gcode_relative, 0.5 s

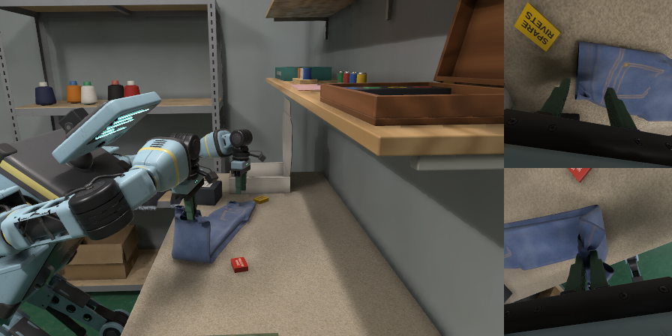R 491 -25 150, 2 13 -99, -19 -97 -13, 8. L 581 403 79, -2 -9 -100, -20 -98 9, 54. Base. Camera 756 -986 561, -9 96 -27, 100 9 -1

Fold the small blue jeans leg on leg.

T1 G91 G1 X10.0 Y62.2 Z-14.6 A-2.9 B0.7 C0.0 S6.0
